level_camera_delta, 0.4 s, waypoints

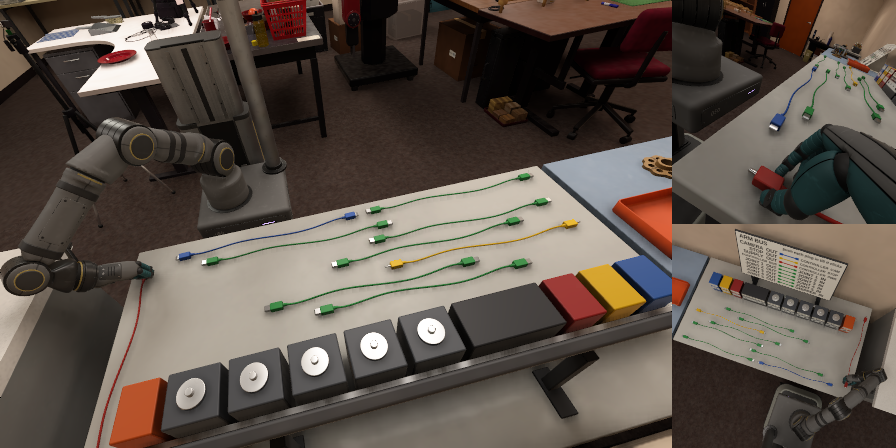R -528 599 434, -9 91 40, 98 1 20, 9, tips 13 25 105, 13 55 105, 5 37 62. Base. Camera 611, -7 72 69, 100 9 0

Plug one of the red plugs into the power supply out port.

R501490501501501499491t500505499i500496499m500500500 B500499500
